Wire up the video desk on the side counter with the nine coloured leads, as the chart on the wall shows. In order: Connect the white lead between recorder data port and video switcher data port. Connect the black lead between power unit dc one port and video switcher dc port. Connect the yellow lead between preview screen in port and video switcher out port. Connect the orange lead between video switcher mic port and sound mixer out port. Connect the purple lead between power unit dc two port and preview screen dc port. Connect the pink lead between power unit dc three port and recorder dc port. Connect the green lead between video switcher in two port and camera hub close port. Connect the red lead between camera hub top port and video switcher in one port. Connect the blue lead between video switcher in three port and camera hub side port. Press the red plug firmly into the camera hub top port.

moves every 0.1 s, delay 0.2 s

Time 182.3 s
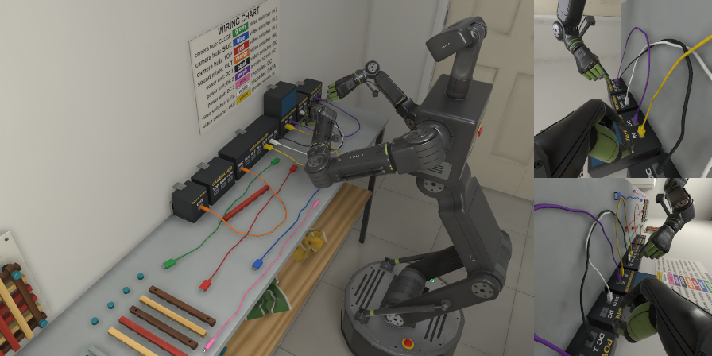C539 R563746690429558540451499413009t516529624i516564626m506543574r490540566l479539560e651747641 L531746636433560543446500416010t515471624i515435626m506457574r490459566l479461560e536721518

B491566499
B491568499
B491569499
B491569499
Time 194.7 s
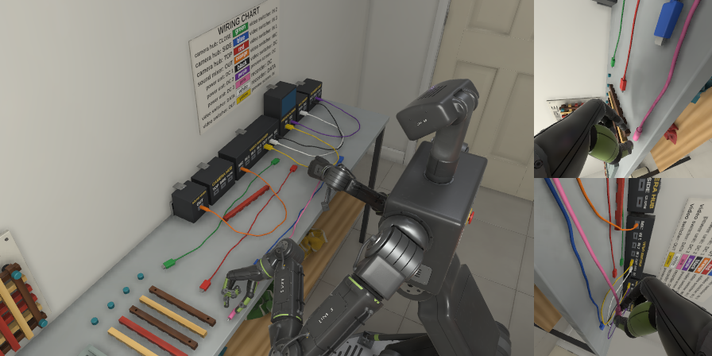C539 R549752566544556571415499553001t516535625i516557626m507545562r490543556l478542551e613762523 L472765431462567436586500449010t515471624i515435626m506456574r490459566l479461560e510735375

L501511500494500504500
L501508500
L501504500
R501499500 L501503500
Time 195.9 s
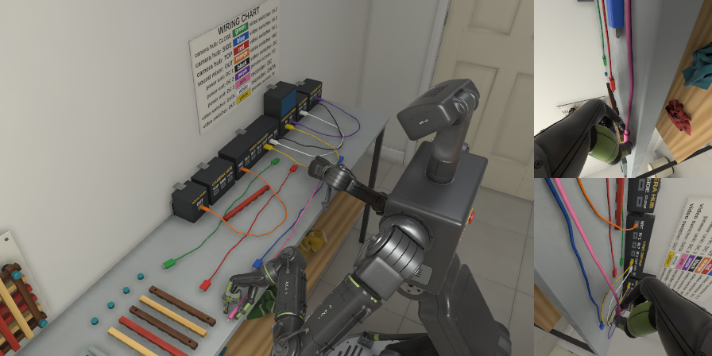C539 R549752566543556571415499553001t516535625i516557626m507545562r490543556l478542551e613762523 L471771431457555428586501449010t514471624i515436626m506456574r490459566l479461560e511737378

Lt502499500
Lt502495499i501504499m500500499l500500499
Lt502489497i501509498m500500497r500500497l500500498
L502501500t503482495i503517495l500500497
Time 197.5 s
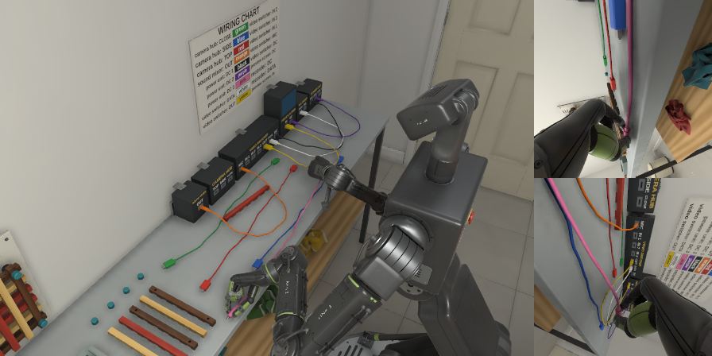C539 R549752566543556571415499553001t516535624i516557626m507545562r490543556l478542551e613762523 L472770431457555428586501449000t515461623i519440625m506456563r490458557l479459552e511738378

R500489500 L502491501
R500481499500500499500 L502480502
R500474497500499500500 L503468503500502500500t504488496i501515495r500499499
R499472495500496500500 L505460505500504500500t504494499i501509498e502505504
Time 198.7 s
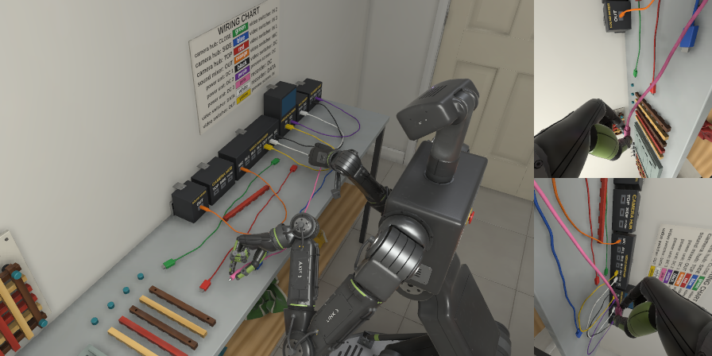C539 R546734560529555578406500535001t516536624i516557626m507545562r490543556l478542551e603759527 L476734437444556438574500433000t517462623i516441625m506455562r490457556l478458551e519750392

Lt499493498i501508498e500500501
hold
hold
Lt501491497i502510497
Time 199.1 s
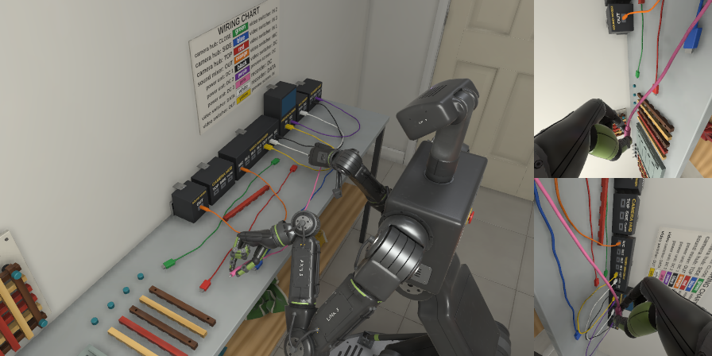C539 R546733560528555578406500534001t516536624i516557626m507545562r490543556l478542551e604759527 L476733438444556439574500433000t516463623i516441625m506455562r490457556l478458551e520750393

L501499499
hold
L501499499
hold
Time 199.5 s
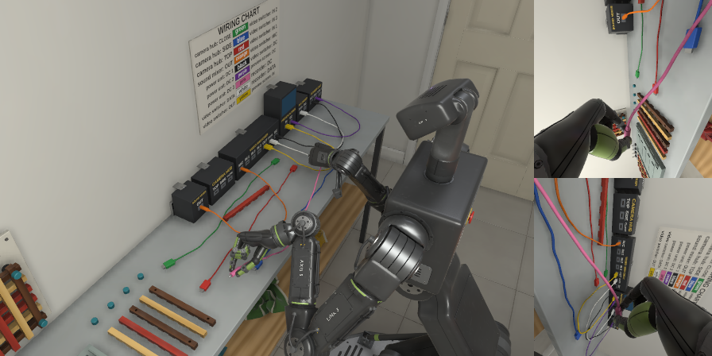C539 R546733560528555578406500534001t516536624i516557626m507545562r490543556l478542551e604759527 L476733437444556438574500433000t516463623i516441625m506455562r490457556l478458551e520750393

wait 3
B500499500
B501495500
B501488500
B502481500
R503500503 B503475500
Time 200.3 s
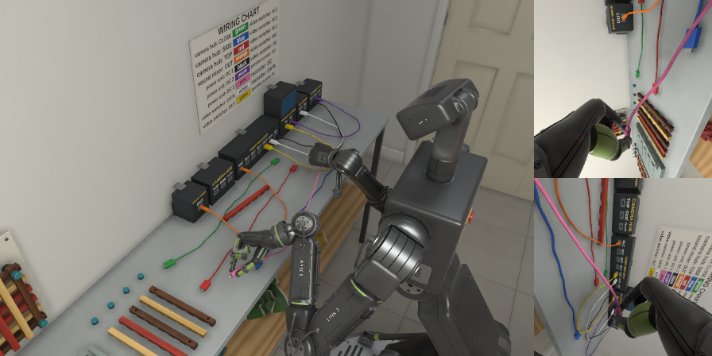C539 R546733560528555578406500534001t516536624i516557626m507545562r490543556l478542551e605759529 L476734438444556439574500433000t516463623i516441625m506455562r490457556l478458551e521750395

B504468501
B505462501
L501499500 B505456501
B506451500
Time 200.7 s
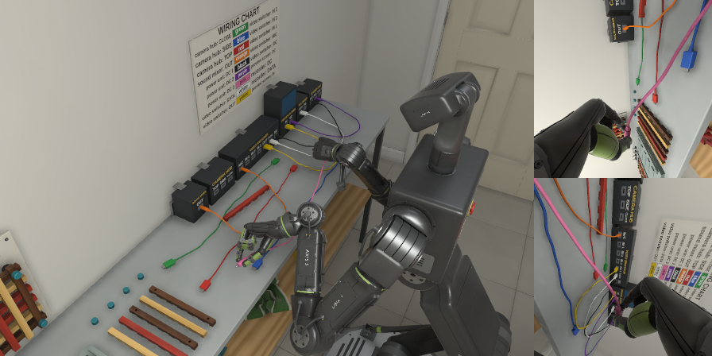C539 R551733572528555578406500534001t516536624i516557626m507545562r490543556l478542551e610759541 L481733450444556438574500433000t516463623i516441625m506455562r490457556l478458551e526750407

Rt500511496 B506446500
B507443501
B507439501
B508436501
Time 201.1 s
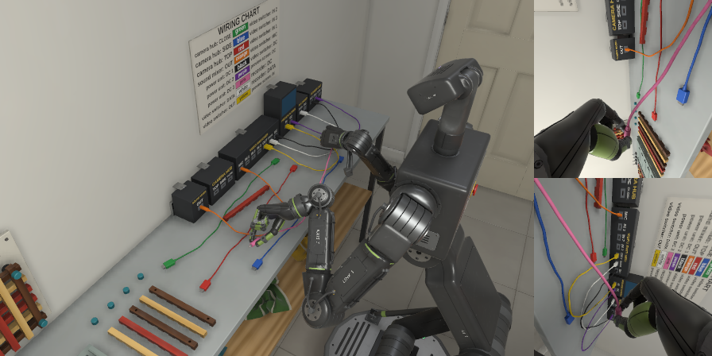C539 R561733592528555578406500534001t515535624i516557626m507545562r490543556l478542551e620759563 L491733470444556438574500433000t516463623i516441625m506455562r490457556l478458551e536750428

B508434501
B508433501
B508432501
B508432501
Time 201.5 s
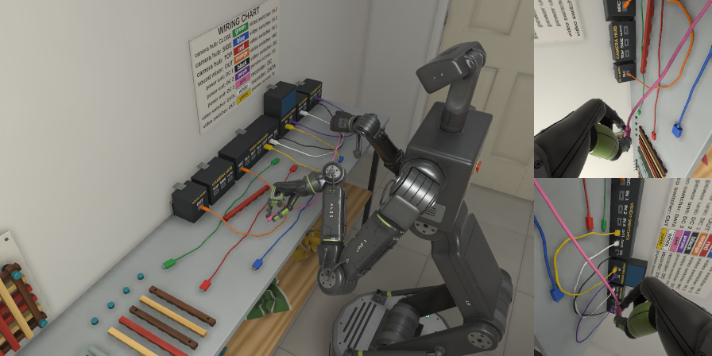C539 R572733619528555578406500533001t515535624i516557626m507545562r490543556l478542551e632759589 L503733496445556438575500433000t516463623i516441625m506455562r490457556l478458551e549750455

B508431501
B508433501
B508435501
L501499500500501500500 B508438500
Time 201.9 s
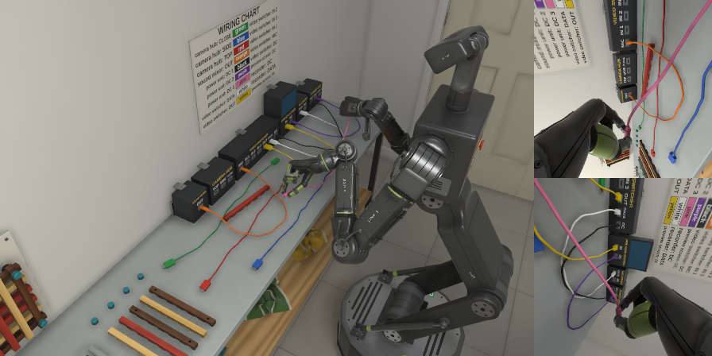C539 R583733643528555579406500533001t515535624i516557626m507545562r490543556l478542551e641759610 L514733520445556438575500434000t516463623i516441625m506455562r490457556l478458551e558750475

B507441500
L501499498500500500500 B506445501
B506449501
B506455501
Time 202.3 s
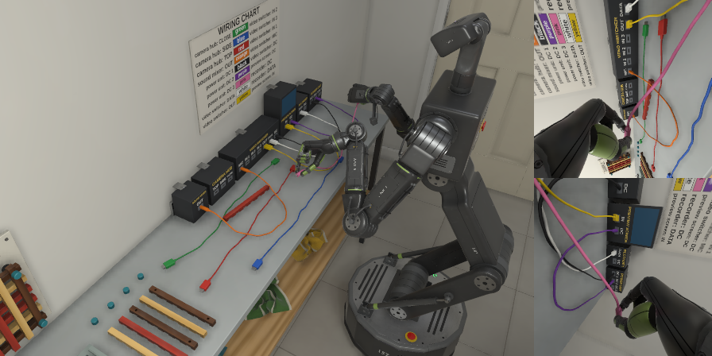C539 R594733669527556578406500533001t515535624i516557626m507545562r490543556l478542551e652759636 L525733546444556438574500433000t516463623i516441625m506455562r490457556l478458551e570750500

B505461501
B504466500
B503472500
B503478500
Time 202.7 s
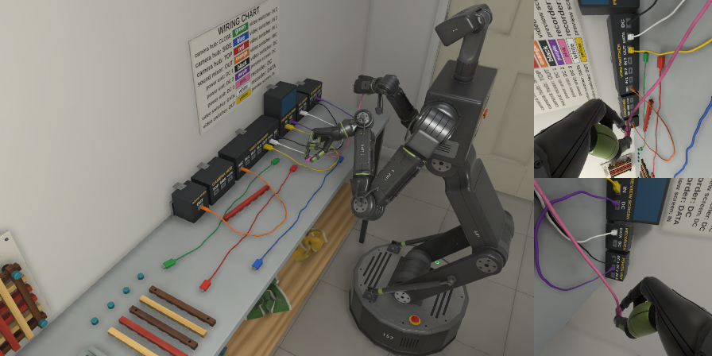C539 R603733689527556579405500533001t515535624i516557626m507545562r490543556l478542551e662759658 L535733566445555438575500434000t516463623i516441625m506455562r490457556l478458551e580750522

B502486500
B501493500
L499500497
hold
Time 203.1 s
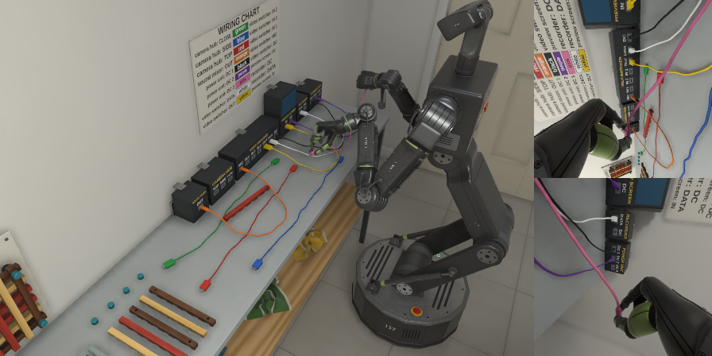C539 R607734697527556578406500533001t515535624i516557626m507545562r490543556l478542551e665759664 L538733574445555438575500433000t516463623i516441625m506455562r490457556l478458551e583750529

hold
hold
hold
hold
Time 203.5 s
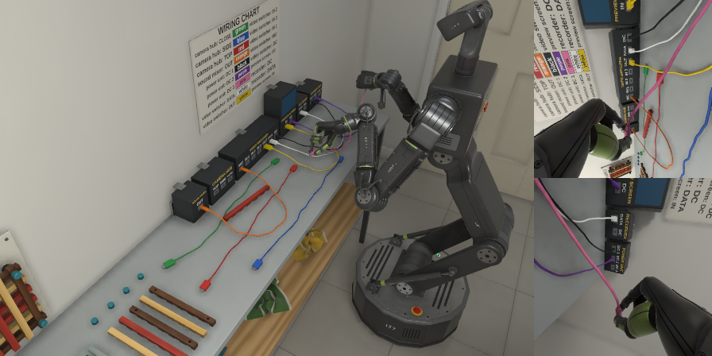C539 R606733696527555579405500533001t515535624i516557626m507545562r490543556l478542551e665759664 L538733573445556438575500434000t516463623i516441625m506455562r490457556l478458551e583750529

hold
hold
R500497500500498500500 L503497504500502500500
R499495502500495500500 L504495511500505500500e502504511
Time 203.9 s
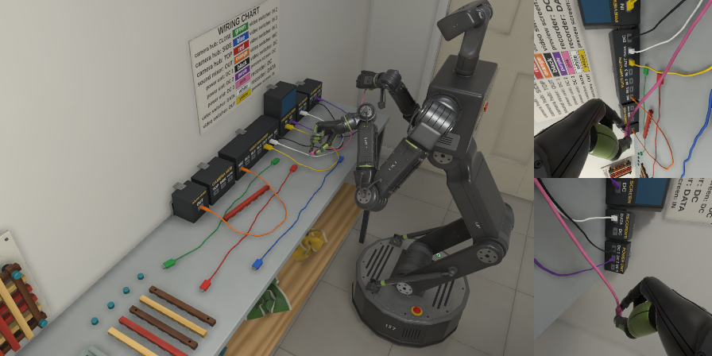C539 R607733696527555579406500533001t515535624i516557626m507545562r490543556l478542551e665759664 L538733573445556438575500434000t516463623i516441625m506455562r490457556l478458551e583750529

R498491504500491500500 L507491521500508500500t500491497
R497489506500488500500 L510488530500512501500
R496486508500485501500 L511485538500515501500
R495484509500482501500 L512484542500517500500
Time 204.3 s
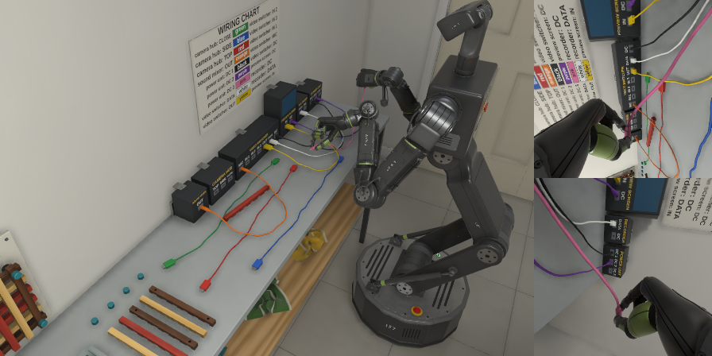C539 R605731698519555581403500523001t515535624i516557626m507545562r490543556l478542551e665758666 L540731580439556443568500427000t516463623i516441625m506455562r490457556l478458551e583751533

R495483509500481500500t502513496i502487495 L513483544500518500500
R495484509500482500500t502515495i503484494 L513483543500518500500t500490497i501511496
R494485509499482500500t502517494i503482493 L513484544501518500500t500491497i501510497
R494487509498483500500t502520493i503480492 L513486545501518500500
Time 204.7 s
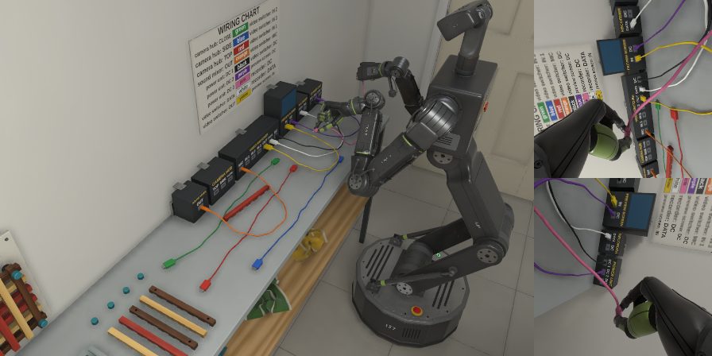C539 R601724703494555583400500493001t515535624i516557626m507545562r490543556l478542551e668755675 L545723602425555463544500410000t515463623i516441625m506455562r490457556l478458551e578749550

R494488510498483499500t502522491i503478490 L512488546500517499500t501488496i502512496
R493491510498484499500t503524490i505476489 L512490547500516497500t502486495i503515495
R492493511497485499500 L513492548500515496500t502484494i503517493e498489529
R492493511496485498500 L513493549500515497500t502482493i503519492e490482523
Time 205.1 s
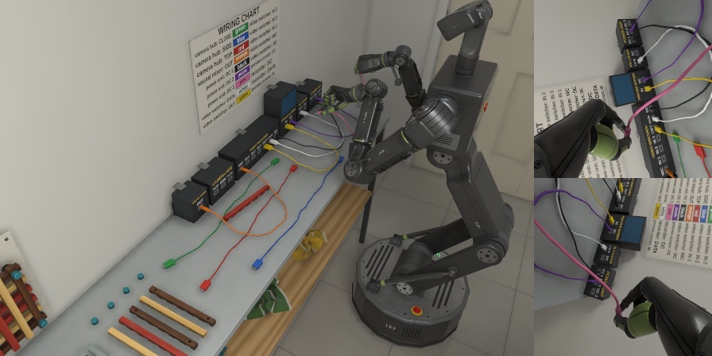C539 R597719707474557578405501468000t515536624i516557626m507545562r490543556l478542551e670751682 L550719624419557483520499402000t515462623i516441625m506455562r490457556l478458551e578745564

R492493510496485498500 L512494549501515497500t502479492i503521491e481474517
R491494510497485498500 L512494549501515496500t503478491i504521491e477469514
R491494510497485498500 L512494549500515496500e478465514
R492493510497485498500 L512494549500515496500e480463514
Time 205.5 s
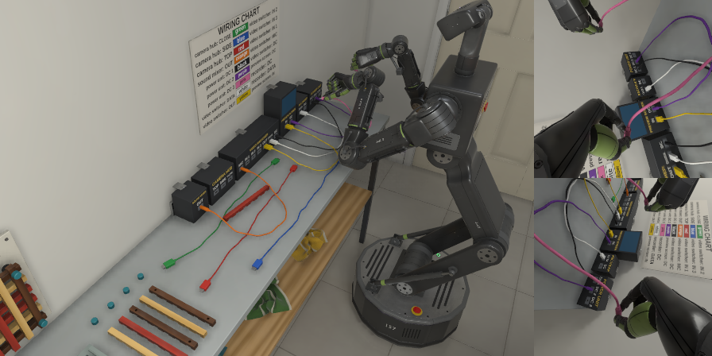C539 R593717712460562567415502447000t515536624i516557626m507545562r490543556l478542551e669746688 L556716647421561500498498400000t515462623i516442625m506455562r490457556l478458551e571734573

R492493511497486498500 L512494549501515496500e488468517
R491494511497486498500t502520492i504479491 L511495548501515495500
R491498510497486500500t502518493i504481492 L509499545501514496500
R491504510499487501500t502515495i503484494 L506504541501514498500
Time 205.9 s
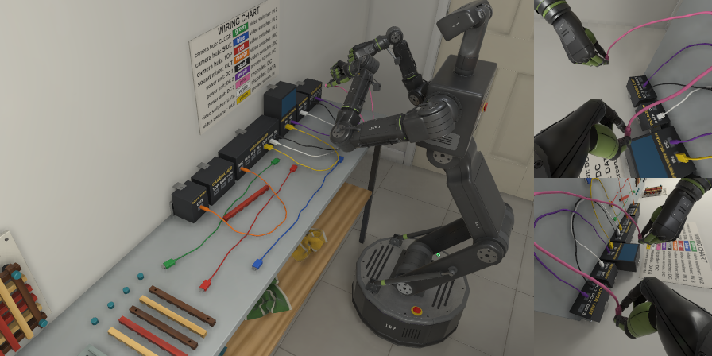C539 R588715717448567553429501429000t515536624i516557626m507545562r490543556l478542551e667740694 L561715670426565517476497403000t515462623i516442625m506455562r490457556l478458551e566721582

R490515509501488502500t501513496i501486495 L501516532502513502500
R489527508502489504500t502511497i498488496 L496528522504511505500
R488538507504491507500e507518484 L490540513506509506500
R488544507505493508500i502489496e507520480 L486546508506508507500
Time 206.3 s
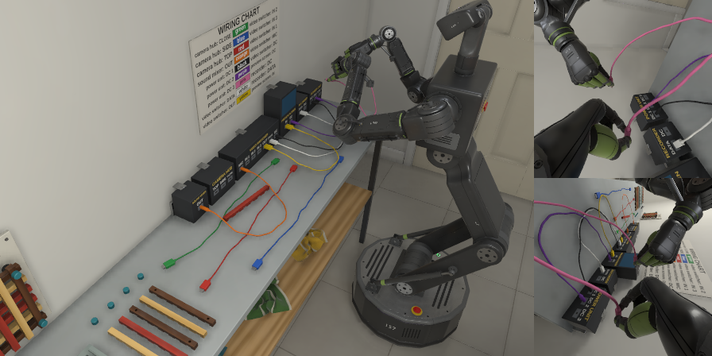C539 R583722721437565542444499417001t514535624i516557626m507545562r490543556l478542551e667740694 L562722686429564531458498409000t515462623i516442625m506455562r490457556l478458551e569722585

R488544506504494507500e505516482 L485547505504506507500
R488541507503496505500e502511487 L486543505503504505500
R489538507e498508490 L487539505
R489534506t502513495i501487495 L488536505501501501500t502485494i502515494
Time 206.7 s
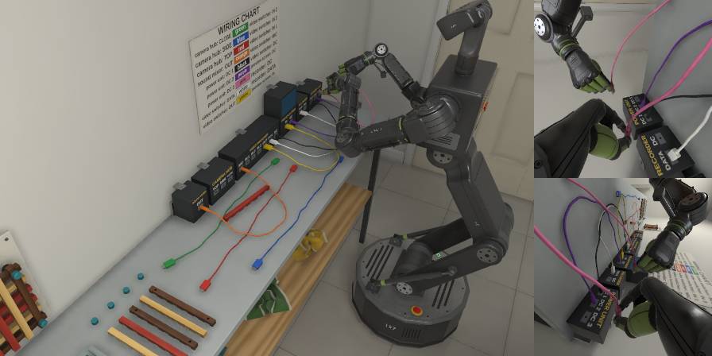C539 R577741725427556539452499412001t515535624i517557626m507546563r490543556l478542551e670748687 L556741691428555542450500413000t515462623i516442625m506455562r490457556l478458551e571731579

R490529505501500500500t503515494i502485494 L489531505t502488496i501512496
R492524503t502513496i501487496 L491525503t502491497i501508497
R494517502t502512496i502489496 L495517502
R497509501 L497510501
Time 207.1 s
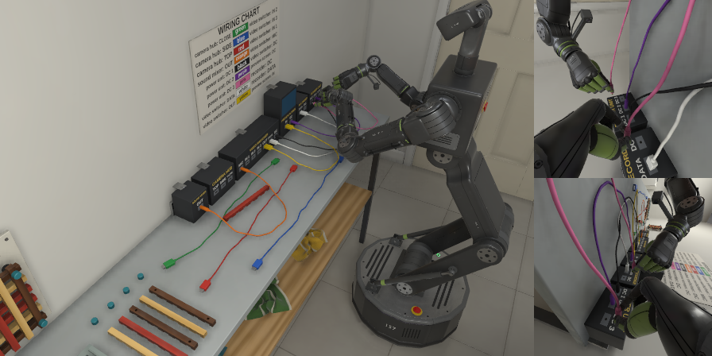C539 R573754728426555539453499412001t516535624i516557626m507546563r490543556l478542551e668749684 L552754693427554543449500414000t515462623i516441625m506455562r490457556l478458551e573734578

R499503500 L499504500i502510497
hold
hold
hold
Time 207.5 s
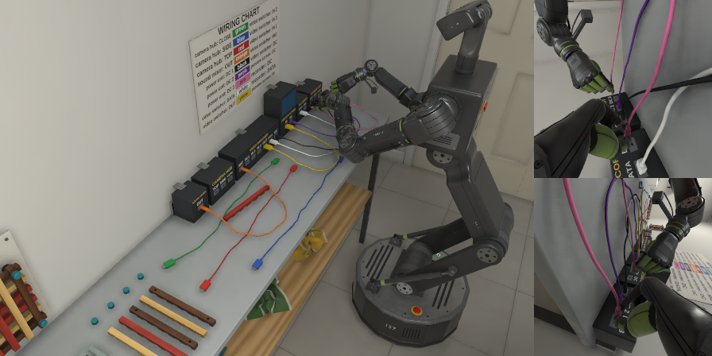C539 R571758728426555539453499412001t516536624i516557626m507546563r490543556l478542551e667750683 L550758694428554543449500414000t516462623i516440625m506455562r490457556l478458551e574735579

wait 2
R500498498 L500499498
R500498497 L499498497
R500498497t500511496
hold
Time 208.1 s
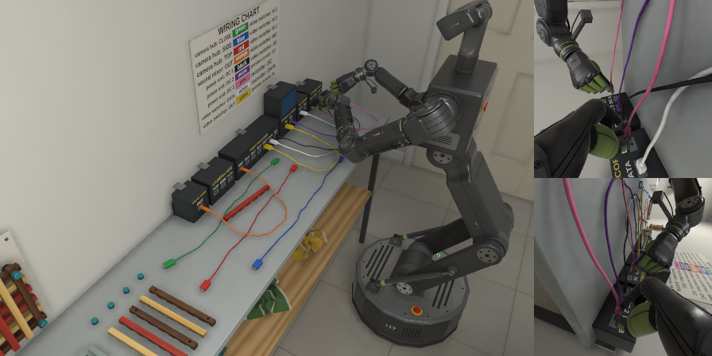C539 R571758728426555539453499412001t516536624i516557626m507546563r490543556l478542551e667750683 L550758694427554543449500414000t516462623i516440625m506455562r490457556l478458551e574735578

hold
hold
hold
hold
hold
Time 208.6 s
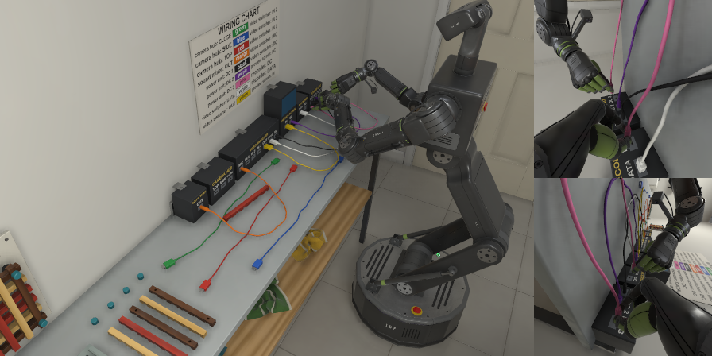C539 R571758728426555539453499412001t516535624i516557626m507546563r490543556l478542551e667750683 L550758694427554543449500414000t516462623i516440625m506455562r490457556l478458551e574735578

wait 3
R499499499 L499500499499501499500
R497501500500500499500 L497501500499502498500
R494502501 L494502501498503496500
R493503502500500499500 L493503501497504495500
R495503502 L494502501498504496500i501511496
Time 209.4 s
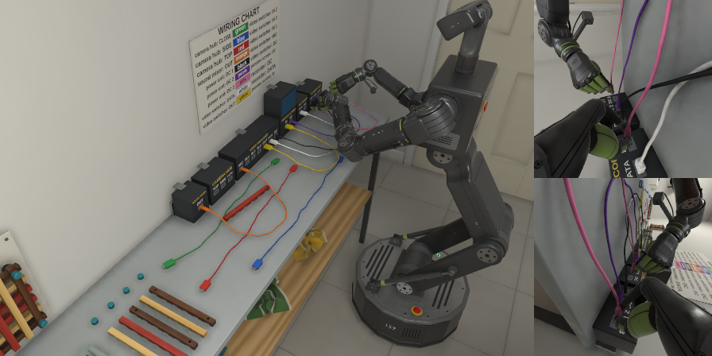C539 R570758728427556539453500412001t516535624i516557626m507546563r490543556l478542551e667749684 L549759694430556543447500415000t516462623i516440625m506455562r490457556l478458551e573733579

R497502501500500499500 L495501500498503497500i501510497
hold
hold
hold
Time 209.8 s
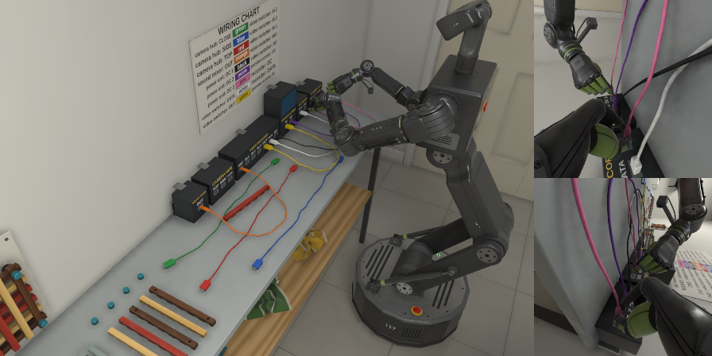C539 R568760730427557539453500412001t516535624i516557626m507546563r490543556l478542551e664748684 L547761695435562544443500418000t516462624i516441625m506455562r490457556l478458551e570728580

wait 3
R499498499500501500500t501512497i502488496 L499499499i502511497
R499499500t501513496i502487495 L498499499500500499500t501490496i502512496
R498499500 L498498500t500489496
R497499501499500500500 L497498501t500488496
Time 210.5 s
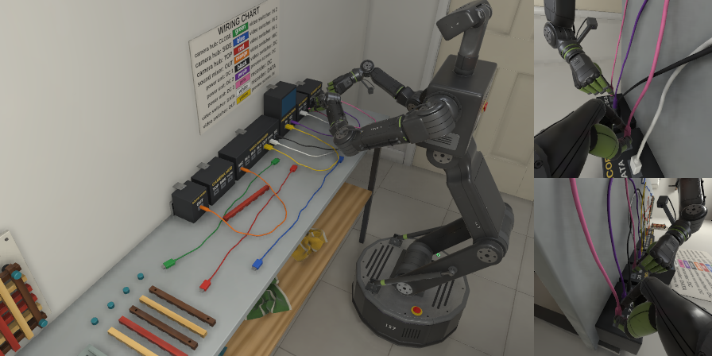C539 R568760730428557539452500412001t516535624i516557626m507546563r490543556l478542551e664748684 L546761695435562544443500418000t516462623i516441625m506455562r490457556l478458551e570728580

R497498501 L497499501
R498498500 L498499500
R498498500 L499498499
R498498500 L499498499
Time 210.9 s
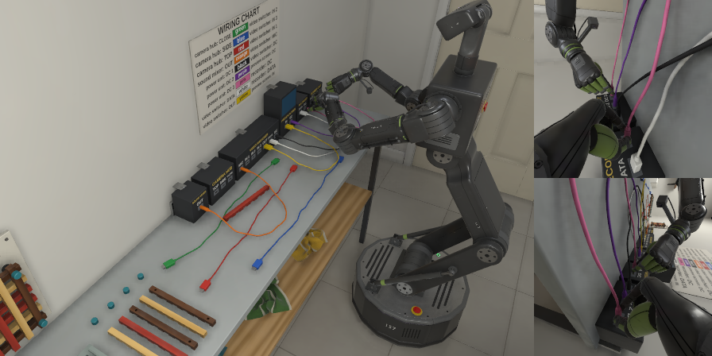C539 R566760731428557539452499412001t516535624i516557625m507546563r490543556l478542551e663747685 L545761696436562544443500418000t515462623i516441625m506455562r490457556l478458551e569726581

R498498500t501516494i503484494 L498499500
R498499500t501519493i503482493
R498499501t501522491i504479491 L499499499t501493498i501508497
R497499501t501524490i504476489 L498499499t502492497i502510496
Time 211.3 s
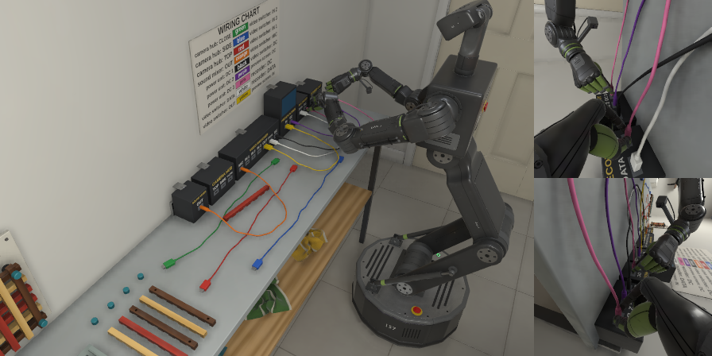C539 R566760731428558539452499412001t516535624i516557625m507546563r490543556l478542551e662747685 L544761696436562544443500418000t515458622i517445624m506455562r490457556l478458551e569726582

Rt502527488i505473487 Lt500503503i499499502m500502512r500503511l501503509
Rt502527488i505472487 Lt500502502
L500499499t500500502i499500502r500502509
R500499499 Li500504500
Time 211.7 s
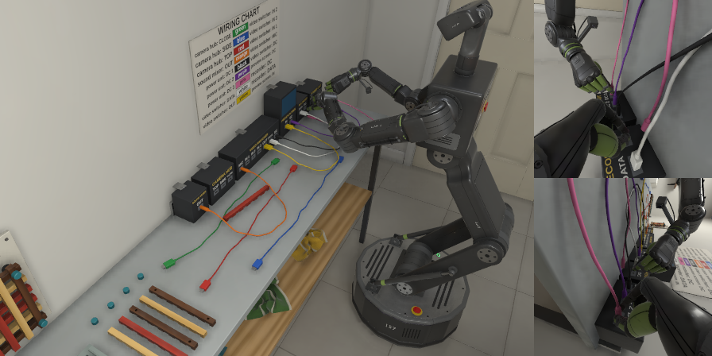C539 R565760731428558539452499412000t516537624i517557626m507546563r490543556l478542551e662746686 L544761696436562544443500418000t515458624i517446625m506457568r490459560l479460555e569726582

Lt501492498i502509497m500500499r500500499l500499500
Lt502484494i503517493m500500497r500500497l500500498
Lt502479491i504520491l501500497
Lt502480492m500500497r500500497l501500497
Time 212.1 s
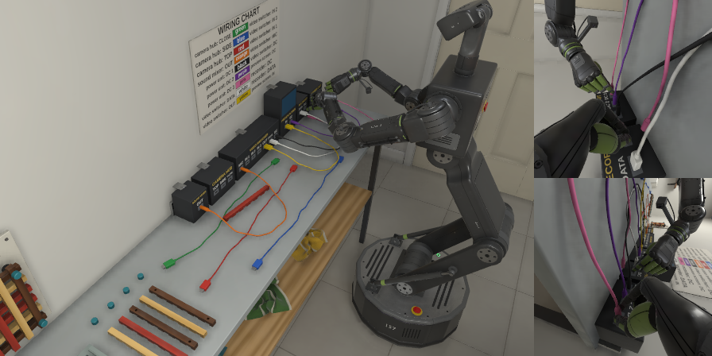C539 R565760731428557539452499412000t516536624i517557626m507546563r490543556l478542551e662746685 L543761696436562544443500418000t515459625i516447626m506457574r490460566l479461559e569725582

Lt502483493i503516493m500500497r500500497l501499497
Lt502493497i502508497m500500497r500500497
R499498499499500499500 Lt501497498i501503499m500500497r500500497l500500498
R499498500498500497500 Lt501498498i501503499m500500497r500499497l500500498
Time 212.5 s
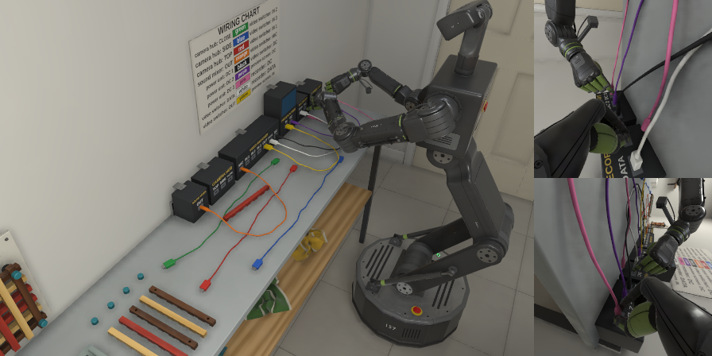C539 R565760731428557539452499412000t516536624i517557626m507546563r490543556l478542551e662746685 L543761696436562544443500418000t514457624i516448625m506457569r490460562l479460556e569726582

R498498501499500497500 Lm500499498r500499499l500499499
R497498501500500498500 Lm500499500r500498500l500499500
R495497501 Lr500499501
R494497502 Li500503499l500500501
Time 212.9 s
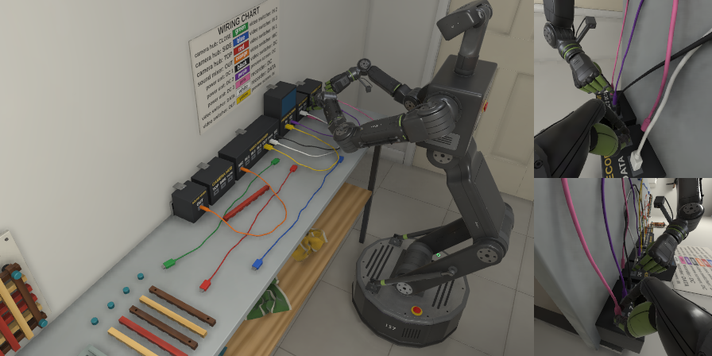C539 R565760731430561537452499412000t516536624i517557626m507546563r490543556l478542551e661745687 L544761696436562544443500418000t514458623i517447626m506456566r490459559l479460553e569726582

R494498503 Lm500500501
R493498504
R492498504
R492499503
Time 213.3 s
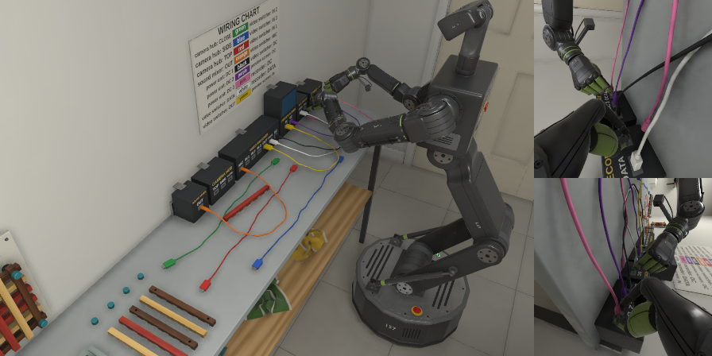C539 R565760731430561537452499412000t516537624i517557626m507546563r490543556l478542551e660744687 L544761696436562544443500418000t514459623i517447626m506456567r490458560l478459554e569725582

Li501502499
hold
hold
hold
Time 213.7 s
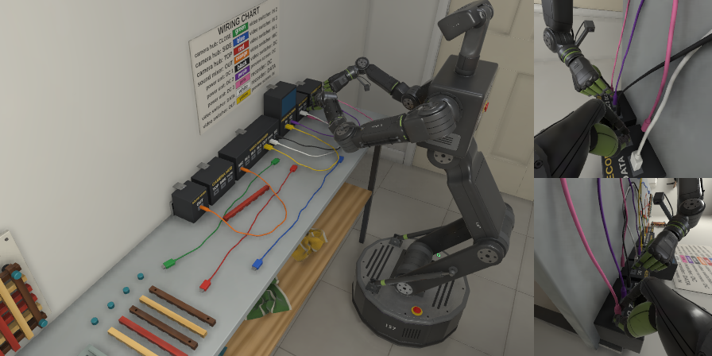C539 R564760732430562537453499412000t517537624i517557626m507546563r490543556l478542551e658743688 L544761696436562544443500418000t514458623i517447625m506456568r490458560l478460555e569725582

R497499501
R500499499
R501499498
R503499497
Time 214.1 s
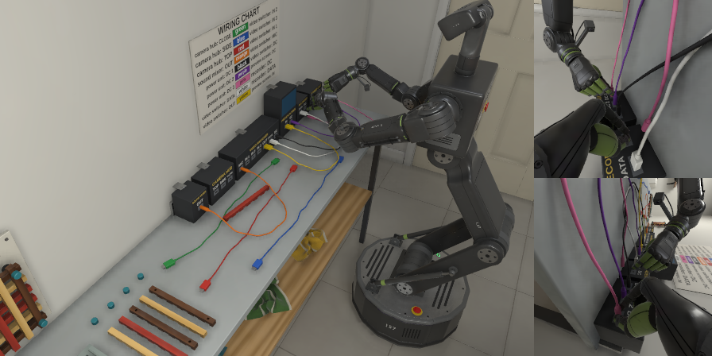C539 R564760732430561537452499412000t517537624i517557626m507546563r490543556l478542551e659744687 L543761696436562544443500418000t514458623i518447625m506456568r490458560l478460555e569725582

hold
R502498497t503524490i504475488
Rt502521492i503477490
Rt502518494i503481492 Li500503499
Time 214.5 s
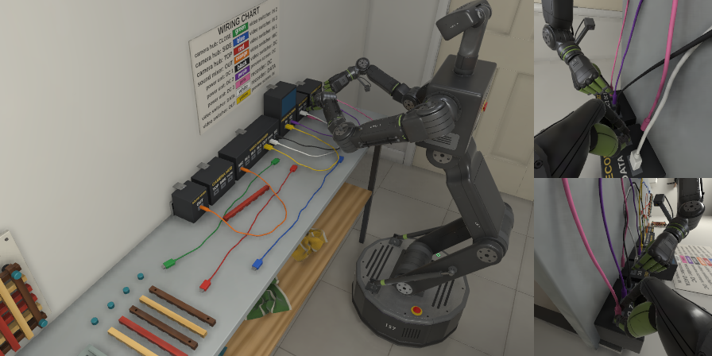C539 R564760731430561537452499412000t516536624i517557626m507546563r490543556l478542551e660745687 L543761697436562544443500418000t514458623i518447625m506456568r490458560l478460555e569726582

Rt502515495i503484494
R500499498t501505498i500495498
R500499498t500499500i498501500
Rt500497500i498503500
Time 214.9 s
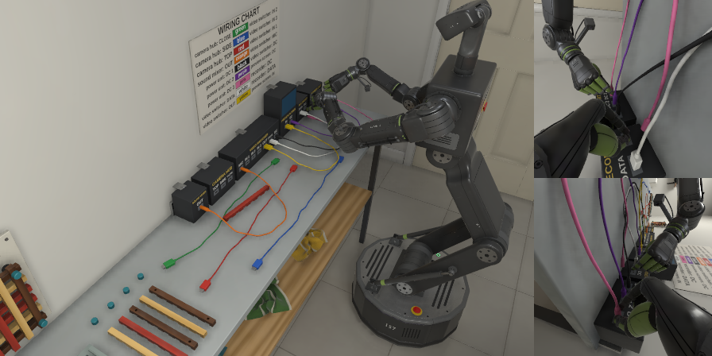C539 R564760731430561538452499412001t516536624i518557626m507546563r490543556l478542551e660745687 L543761697436562544443500418000t514458623i517447625m506456568r490458560l478460555e569726582

Rt500496500i499505500
Rt500494500i499507499m500498504r500498504l500499504
Ri499505499m500497505r500499504l500499503
R500498499t500498500m500499505r500498507l501498506
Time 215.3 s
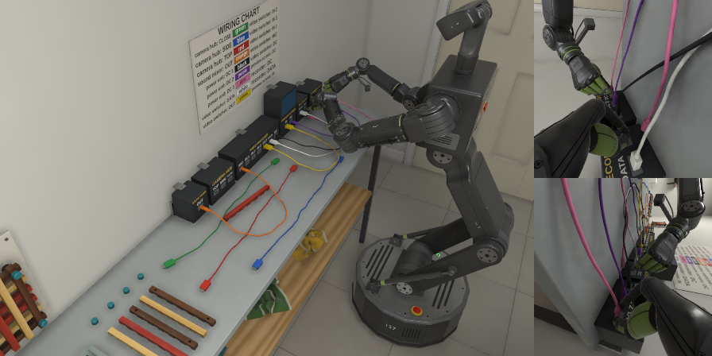C539 R564760731430561537452499412007t515531624i516562626m507545563r490543557l478541551e660745687 L543761696436562544443500418000t514458623i517447625m506456568r490458560l478460555e569726582

Rm500500503r500500504l500499503
Rt500501500m500500502r500500504l500500503
Ri500499500m499501504r500500502l500500502 L502499498t500498500i500502500m500500501r500500501
Rr500500502 L504499497t500505500i499496500m500501503r500500502l501501502
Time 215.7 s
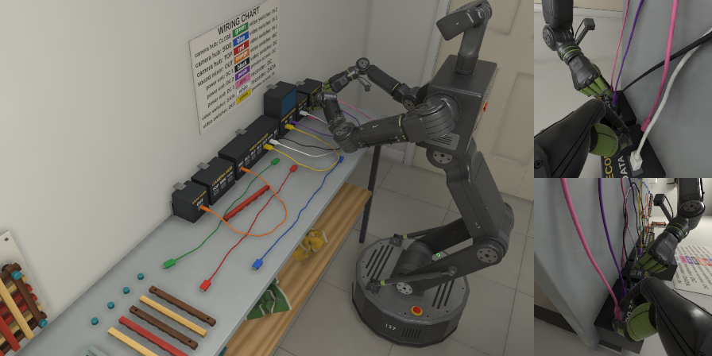C539 R564760731430561537452499412010t515529624i515565625m507544568r490541563l478540557e660745687 L543761696436562544443500418000t514458623i517447625m506456568r490458560l478460555e569726582

Rm500501504 L505500496t500512501i498489501m500501505l501502503
Rr500500501l501500501 L507500496t500514500i498488500m500500505r500500502
R501497499m500500502r500499501 L509502496t501510500m500500502r500500502l500501502
R502495498 L508504497501500501500t500504500m500500502l500500502
